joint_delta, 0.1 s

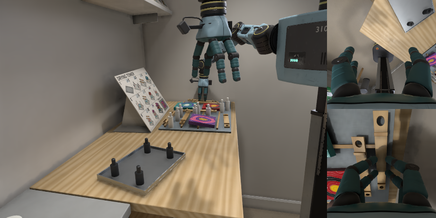R joints 54 114 -110 64 136 -50 57, 87 -752 37, 6 -4 -100, -58 -81 0, 15, tips 18 -15 131, 19 16 131, -19 16 131, -19 -16 131. L joints 107 17 -88 76 -76 101 -29, 498 40 303, 0 0 -100, 0 -100 0, 112, tips 19 66 131, 19 -66 131, -19 -66 131, -19 66 131. Torso joints 711. Base. Camera 803 528 372, -31 -91 -26, -94 34 -6

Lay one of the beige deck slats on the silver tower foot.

R506490487492505508497501t500500500i500500500m500500500r500500500 L500499500499500500500500 B500500500
